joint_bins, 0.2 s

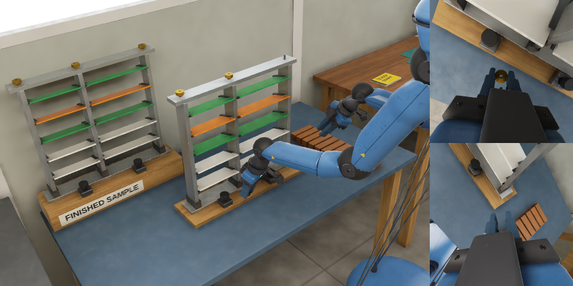R joints 3 -24 129 0 -68 -43, 414 -233 202, 59 -3 -80, 51 -76 41, 20. L joints -16 20 65 -2 -65 4, 610 74 82, 34 -6 -94, -21 -98 -1, 28. Torso joints 679. Base. Camera 117 1239 1074, 39 -76 -52, -90 -42 -7

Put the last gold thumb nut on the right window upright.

128 128 128 128 128 128 55 122 129 133 127 121 129 1 128 128 128 128
